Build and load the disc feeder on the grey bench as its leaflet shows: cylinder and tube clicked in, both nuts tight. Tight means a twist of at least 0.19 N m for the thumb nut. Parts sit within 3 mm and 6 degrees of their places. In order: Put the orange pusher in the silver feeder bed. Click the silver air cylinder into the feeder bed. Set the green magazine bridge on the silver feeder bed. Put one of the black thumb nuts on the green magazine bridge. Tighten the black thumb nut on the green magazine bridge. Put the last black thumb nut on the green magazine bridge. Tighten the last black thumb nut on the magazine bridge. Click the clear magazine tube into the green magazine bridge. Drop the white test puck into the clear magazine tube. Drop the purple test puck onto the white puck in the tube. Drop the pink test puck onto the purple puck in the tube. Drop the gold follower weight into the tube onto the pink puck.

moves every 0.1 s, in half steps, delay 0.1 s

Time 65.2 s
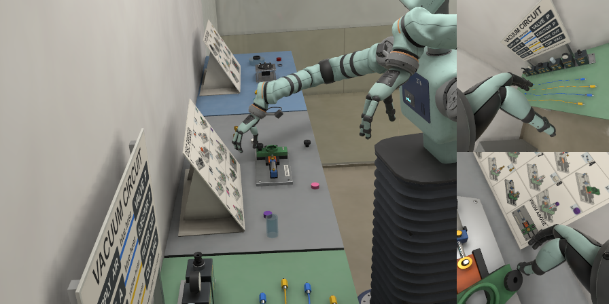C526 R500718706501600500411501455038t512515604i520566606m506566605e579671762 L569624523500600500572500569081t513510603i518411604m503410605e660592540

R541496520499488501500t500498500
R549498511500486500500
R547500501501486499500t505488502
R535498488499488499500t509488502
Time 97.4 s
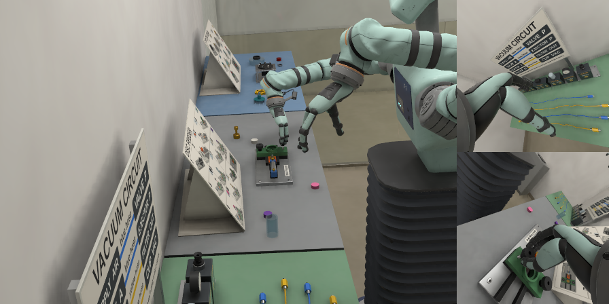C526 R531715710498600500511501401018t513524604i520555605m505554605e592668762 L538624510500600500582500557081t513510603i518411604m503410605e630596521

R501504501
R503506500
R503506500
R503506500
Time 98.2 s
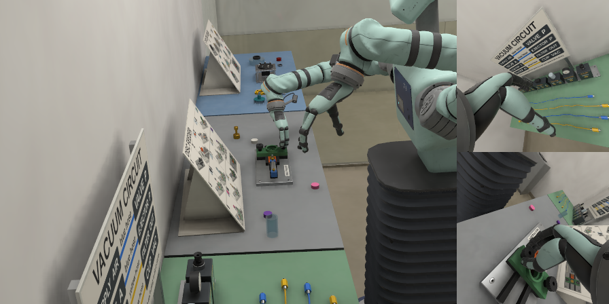C526 R531718709498600501511501401018t513524604i520555605m505554605e592669762 L538624510500600500582500557081t513510603i518411604m503410605e630596521

R501498501
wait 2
R501498501501520501500
R501498501503546500500
R501500501503568500500
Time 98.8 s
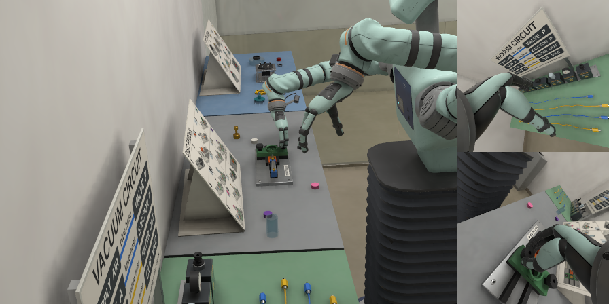C526 R531718709498600503494503400018t513524604i520555605m505554605e595669764 L538624510500600500583500556081t513510603i518411604m503410605e630596521

R501500501500584500500
R504498501499594501500
R503498500499598501500e536484516
R503498500500594500500
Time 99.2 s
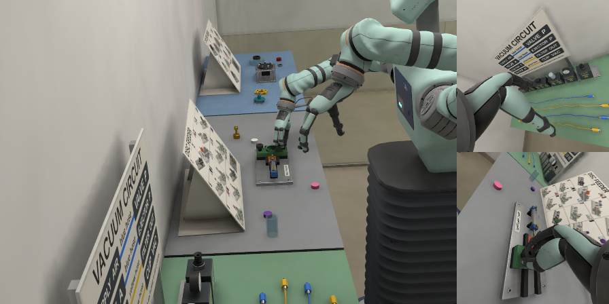C526 R531718709501600504432503427018t512524604i520555605m505554605e604664768 L538624510500600500582500557081t513510603i518411604m503410605e630596521

R504498498500586500500t500508498i500496499m500496499
R503498500499566501500t500503500i500499500m500499500
R503498500500546503500t501500500i500501500m500501500
R503498500501524501500t501499500i500502500m500501500
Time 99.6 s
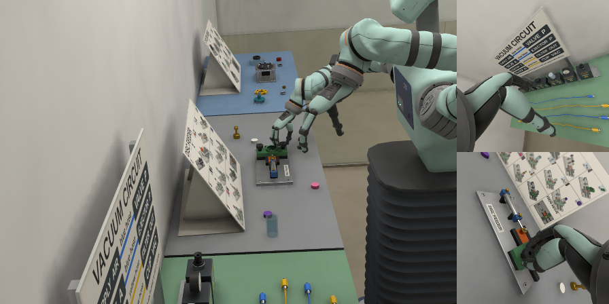C526 R531718709502600502406503466020t511523604i521555605m505555605e605666768 L538624510500600500582500557081t513510603i518411604m503410605e630596521

Rt501499500i500502500m500502500
Rt501498500i500503500m500502500
Rt501494500i500506500m500506500
Rt501491500i500508500m500509500
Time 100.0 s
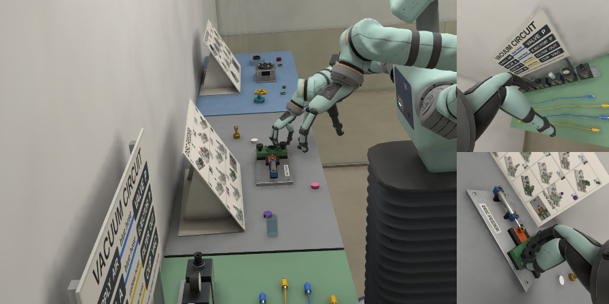C526 R531718709502600503404503472024t512521604i521558605m505557605e605668767 L538624510500600500583500557081t513510603i518411604m503410605e630596521

Rm500507500
Rt500496500
R501498499497484500500
R500500500495456503500e509486508
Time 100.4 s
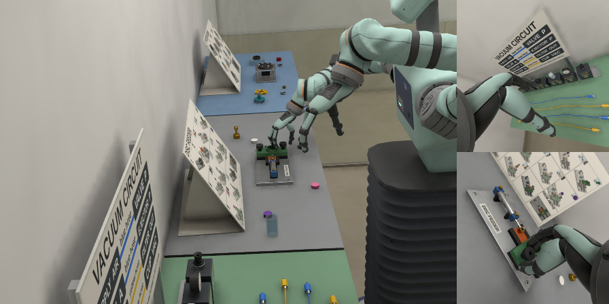C526 R531718709502600502405503467039t513513605i521566605m505565605e605667768 L538624510500600500583500557081t513510603i518411604m503410605e630596521

R500500503495438503500
R500498503496434502500
R500496500499448501500
R500496500499474501500
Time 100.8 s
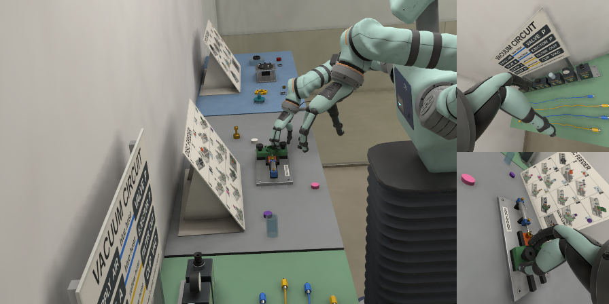C526 R531718709500600500426500433040t513513605i521566605m505565605e605663769 L538624510500600500582500557081t513510603i518411604m503410605e630596521

hold
hold
hold
R501492496500496500500
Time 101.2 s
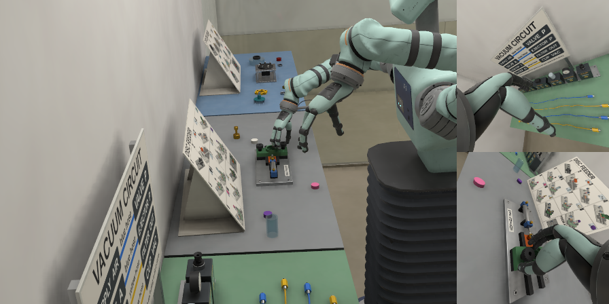C526 R531718709500600500431499428040t513513605i521566605m505565605e605663769 L538624510500600500583500557081t513510603i518411604m503410605e630596521

R501490490500494500500
R500492482501492499500
R496496472500492500500
R482496466500492500500
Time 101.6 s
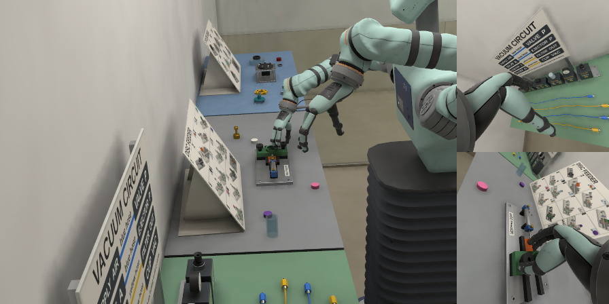C526 R530717705500600500435500424043t512510605i521566605m505565605e602664768 L538624510500600500583500557081t513510603i518411604m503410605e630596521

R470496465500492500500
R463498472500492500500t499510500
R465498485499492501500t493515500
R479496508500492503500t490514499
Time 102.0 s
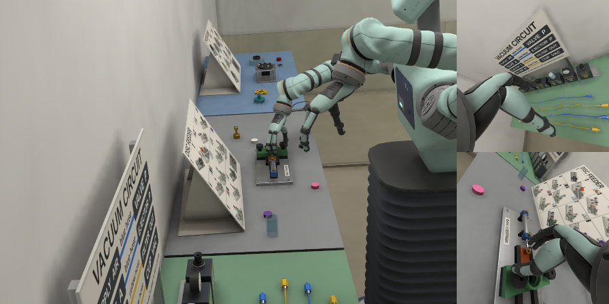C526 R524717700500600500439500420041t517512605i521566605m505565605e594668763 L538624509500600500582500557081t513510603i518411604m503410605e630596521

R502498525500490500500t494505499
R523496534500490500500t499499500
R536496535499492501500t500496501
R540498527500492500500t503492501
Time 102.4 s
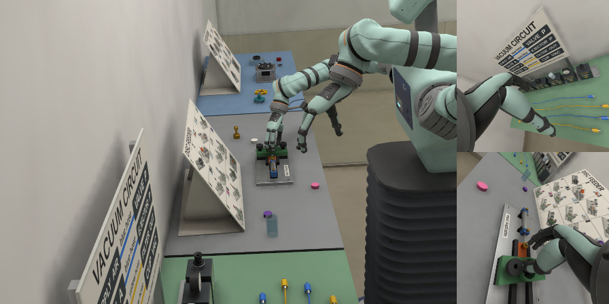C526 R526717706500600500445500416029t507524603i521566605m505565605e598665766 L538624510500600500582500557081t513510603i518411604m503410605e630596521

R538500515500492500500t507486502
R528500493500492500500t511488502
R510498477500492500500t509494501
R489498464501492499500t501500500
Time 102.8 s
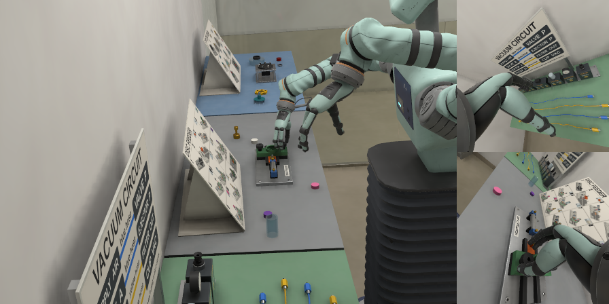C526 R531717705499600500451500413044t515509605i521566605m505565605e600665767 L538623510500600500583500557081t513510603i518411604m503410605e630596521

R475500459500492497500t498503500
R470498468499492499500t496507500
R471496482499492501500t493512500
R480496504500492503500t489512499
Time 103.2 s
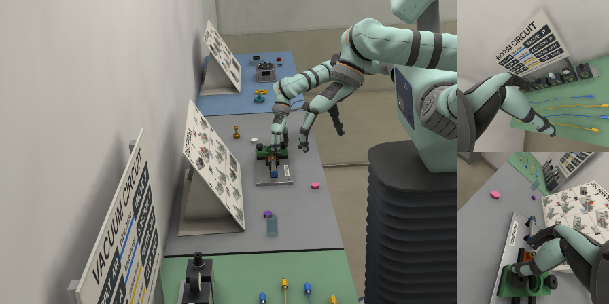C526 R526717698501600500456500410042t518511605i521566605m505565605e593668763 L538624510500600500583500557081t513510603i518411604m503410605e630596521

R496498523501492501500t492506499
R515498537500492500500t498500500
R528496541499492501500
R533498535500492500500t503491501
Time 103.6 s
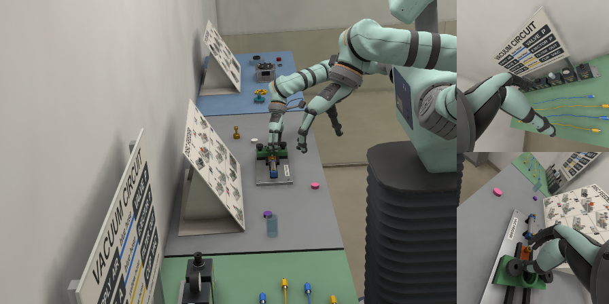C526 R527717705500600500462500408029t507524603i521566605m505565605e596667765 L538624509500600500582500557081t513510603i518411604m503410605e630596521

R535500523500492500500t507487502
R530500500500492500500t511488502
R514498478500492500500t508494501
R495496461500492500500t501500500
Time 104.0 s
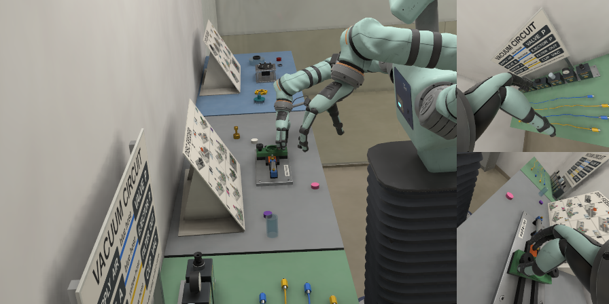C526 R532717705499600500467500405043t515510605i521566605m505565605e598666766 L538623510500600500583500557081t513510603i518411604m503410605e630596521

R482498454501492499500t498503500
R478498462500492500500t496508499
R476498476499492501500t493513500
R479496500500492500500t489513499
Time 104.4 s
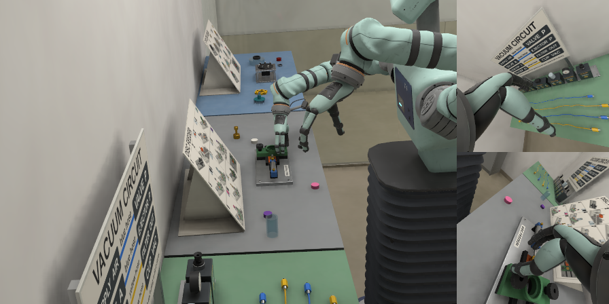C526 R529718698500600500472500404046t522507605i521566605m505565605e593668763 L538624510500600500583500556081t513510603i518411604m503410605e630596521

R490498523500490500500t490509499
R506496538499490501500t497501500
R520496544499492501500t500497501
R528498541500492500500t503492501
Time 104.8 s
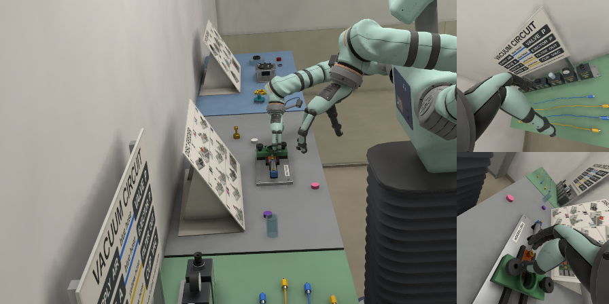C526 R527717704500600499480499402030t507522603i521566605m505565605e593668763 L538624509500600500582500557081t513510603i518411604m503410605e630596521

R531500528501492499500t506488502
R527500503501492499500t511490501
R517498481500494500500t507496500
R503498463500494500500t501501500
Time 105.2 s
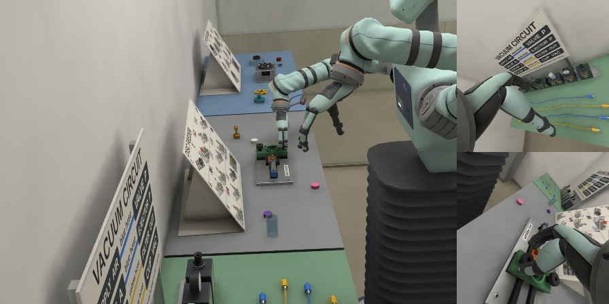C526 R533718706500600500485500401043t515510605i521566605m505565605e596667765 L538623510500600500583500556081t513510603i518411604m503410605e630596521

R492498452500492500500t498503500
R485496457500490500500t496507500
R480496471500492500500t493512500
R480496496499492501500t489512500
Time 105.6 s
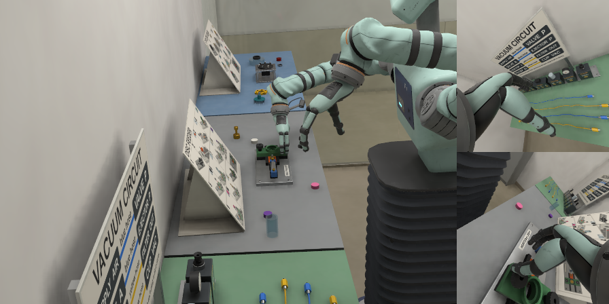C526 R531718698500600500491500400045t522508605i521566605m505565605e591669762 L538623510500600500583500556081t513510603i518411604m503410605e630596521

R486498519499490501500t489507499
R495498530500490500500t497500500
R500496530500492500500t501497500
R488496516500492500500
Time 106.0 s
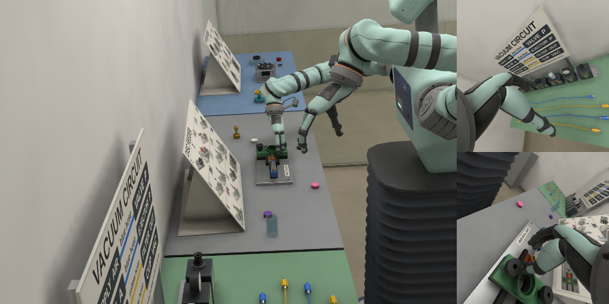C526 R528718702500600500498500400034t510518604i521566605m505565605e589669760 L538624510500600500582500557081t513510603i518411604m503410605e630596521

R476498506500492500500t504493501
R482500511501492501500
R497498524501492501500t500499500
R514498529500492500500
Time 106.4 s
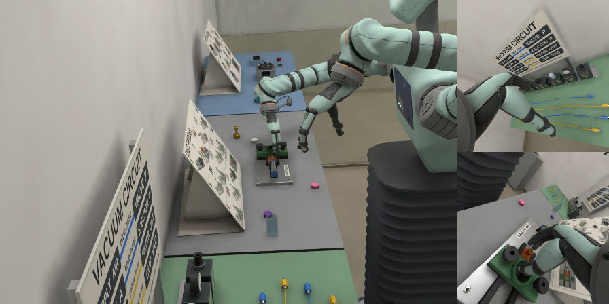C526 R524718705500600500504500400041t513512605i521566605m505565605e586669759 L538624510500600500583500556081t513510603i518411604m503410605e630596521

R527498527500492500500
R532496518500492500500
R532498507500492500500
R520498502
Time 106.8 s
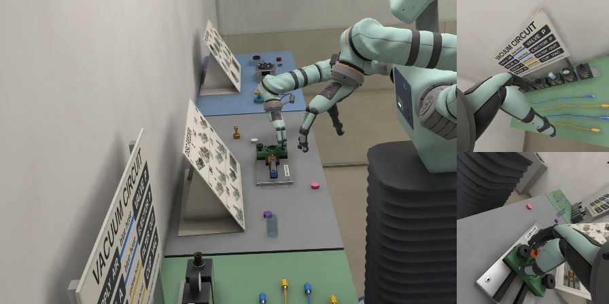C526 R530718709500600500511500401040t513513605i521566605m505565605e591668762 L538624510500600500583500557081t513510603i518411604m503410605e630596521

hold
hold
hold
R505494497
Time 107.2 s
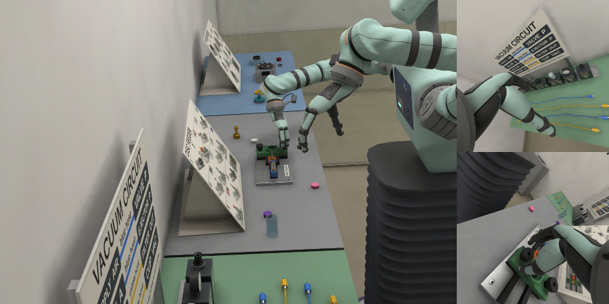C526 R531718709500600500511500401040t513513605i521566605m505565605e591668762 L538624510500600500582500557081t513510603i518411604m503410605e630596521

R511494491
R515496484
R516496476
R511496464
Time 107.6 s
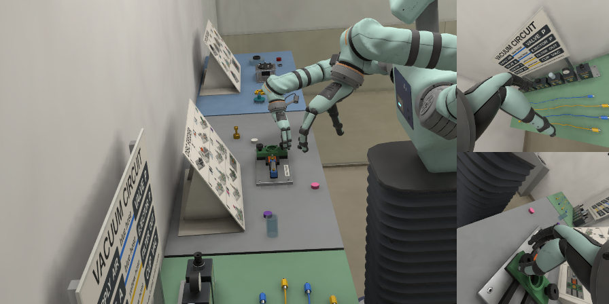C526 R533718706500600500511500401043t512510605i521566605m505565605e592668762 L538624510500600500583500557081t513510603i518411604m503410605e630596521

R503498452
R494496452t499510500
R485496463t494516500
R478496489t492516500
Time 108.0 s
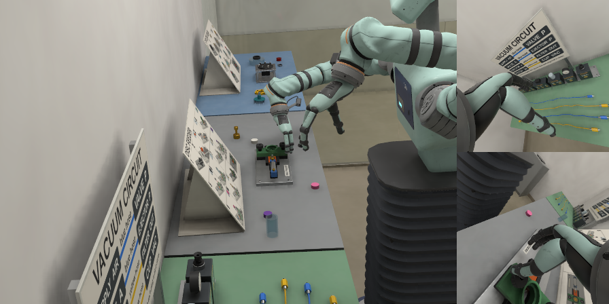C526 R533717698500600500510500401044t521509605i521566605m505565605e588670759 L539623510500600500583500556081t513510603i518411604m503410605e630596521

R478498515t490510499
R489498536t497500500
R503498548t499496500
R515498546t502491501
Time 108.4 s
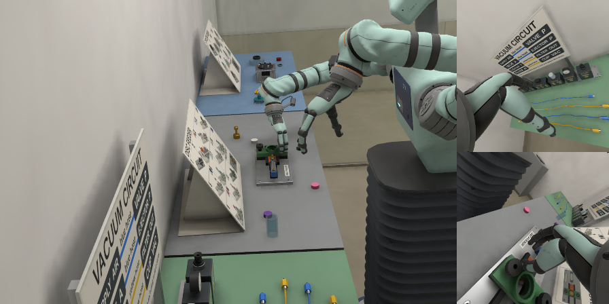C526 R529717703500600500511499401029t507524603i521566605m505565605e588669760 L538624509500600500582500557081t513510603i518411604m503410605e630596521

R522500536t506487502
R523500513t509489501
R520500486t508494501
R511498464t502500500
